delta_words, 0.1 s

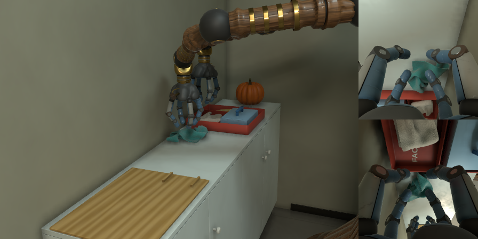R 102 476 1884, -4 100 -7, 34 -5 -94, 55, tips 0 -37 179, 37 0 179, 0 37 179, -37 0 179. L 7 516 1639, 0 100 0, -94 0 -33, 56, tips 0 38 179, 37 0 179, 0 -38 179, -37 0 179. Base. Camera 1391, -1 29 96, 100 4 0

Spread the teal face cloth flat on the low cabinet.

R left 2 up 1 near 7 tipaway 0 open 1t500500499i500500501m500500500r501500499 L right 2 down 2 away 14 tipaway 0 close 1i501500500m500500500r500500500 B500500500
